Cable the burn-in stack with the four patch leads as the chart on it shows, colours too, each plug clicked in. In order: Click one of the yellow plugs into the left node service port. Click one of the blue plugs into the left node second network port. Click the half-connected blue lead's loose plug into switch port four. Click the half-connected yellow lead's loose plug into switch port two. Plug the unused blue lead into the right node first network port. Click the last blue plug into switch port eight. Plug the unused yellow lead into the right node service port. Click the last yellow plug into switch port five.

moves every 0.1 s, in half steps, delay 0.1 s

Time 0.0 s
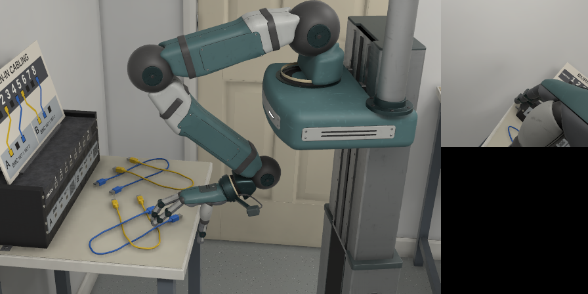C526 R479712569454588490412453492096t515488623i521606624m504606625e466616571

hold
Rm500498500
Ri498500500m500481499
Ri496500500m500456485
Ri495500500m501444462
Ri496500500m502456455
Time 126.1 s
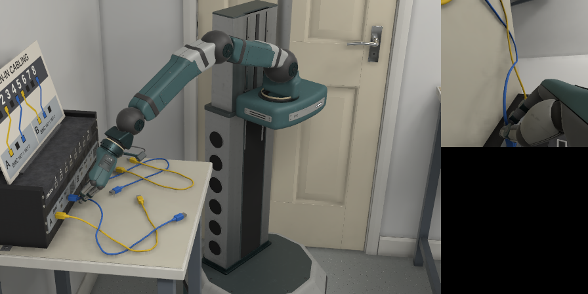C526 R412725626437577504498504400000t517539625i518552626m506544565e498649713

R481500505
R481498502m500501499
R482498499500502500500
R482500499
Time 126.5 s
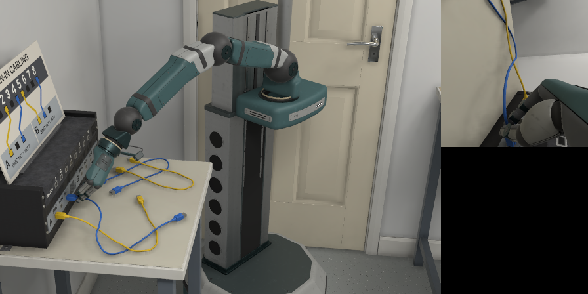C526 R410725626437578505497504400000t518540625i518552626m506545563e497650713

R481502502
hold
R486500501
hold
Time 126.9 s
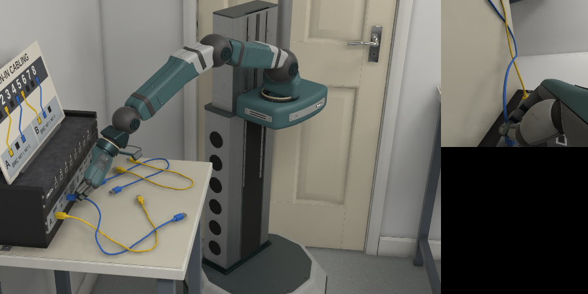C526 R409725626437578506497504400000t520541624i519552626m506545563e496651713

hold
R490500500t496510497i500488496m500500501
R494500499498500501500t495501498i499498498m500499505
R499500498t495491500i499510500m500498510
R502498499t495488500i498514500m500499508
R503494500498498501500t495487501i498515500m500500506
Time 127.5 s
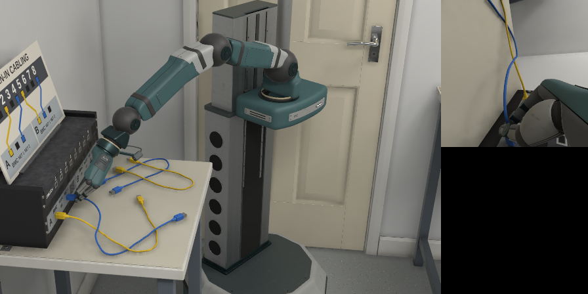C526 R409725626437578505497504400000t520540624i517552626m506544565e497651713

R509488498t495489500i497513500
R536460494500496500500t499496500i499504500m500500502
R562426494500492500500t500500499i500499500
R574408497502492499500t501502500i500497500
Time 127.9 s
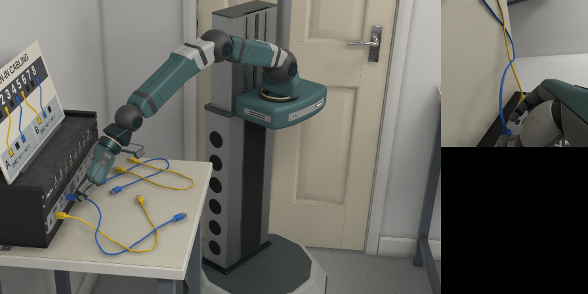C526 R411723626437577504497504400014t514527624i515568625m506544573e499646714

R577410503501496494500m500500501
R568432527495512481500
R559452555491528466500
R550470572489540458500
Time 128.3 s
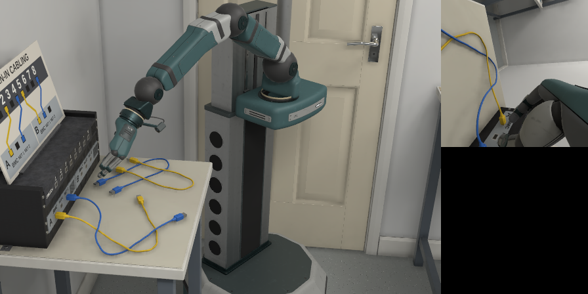C526 R429703628441581502499502400012t515528624i515566625m506544574e509628720

R546482576488548456500
R542488574489548458500
R534488568491544463500
R518494542495528478500
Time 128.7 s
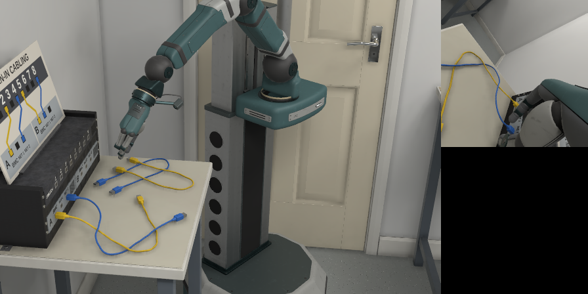C526 R440699644471595508467498406012t515528624i515566625m506544574e515616730

R506498513
hold
R498500501502500499500
hold
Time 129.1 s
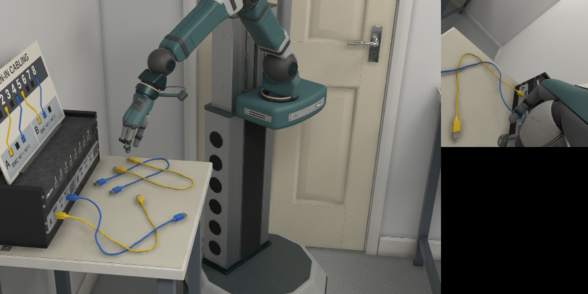C526 R443698649481598509456500410012t515528624i515566625m506544574e517614733

hold
hold
B503500497
B509500492
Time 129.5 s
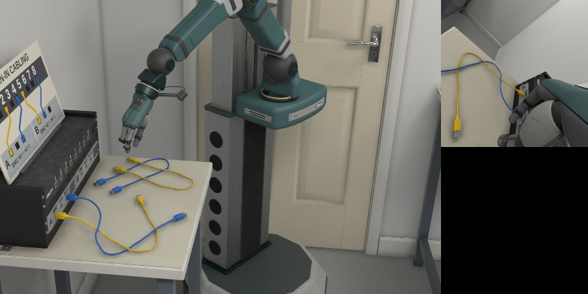C526 R443698649482598509456500410012t515528624i515566625m506544574e517614733

B517500487
B523500482
B529499476
B535499471
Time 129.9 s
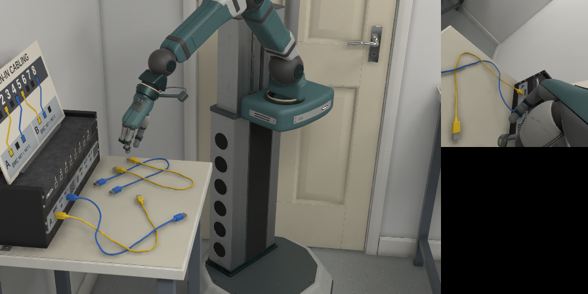C526 R443698648482598510452500412012t515528624i515566625m506544574e520614730

R500500500 B541499468
B546499464
B551498458
B556498454
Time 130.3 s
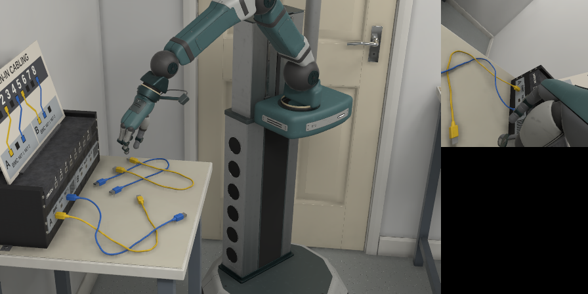C526 R443698646483598512443500418012t515528624i515566625m506544574e528614720

R500500500 B560497452
B563497450
B566497448
B568497446
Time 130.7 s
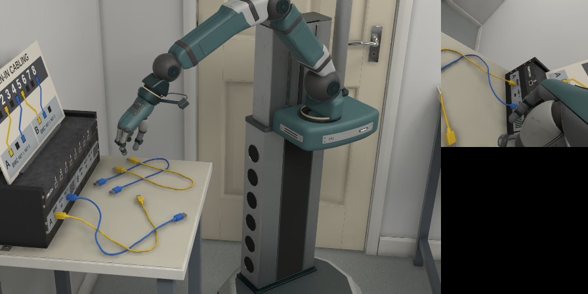C526 R443698644485598514431500428012t515528624i515566625m506544574e537614704

R498500501 B571496443
B571496442
B572496443
B572496443
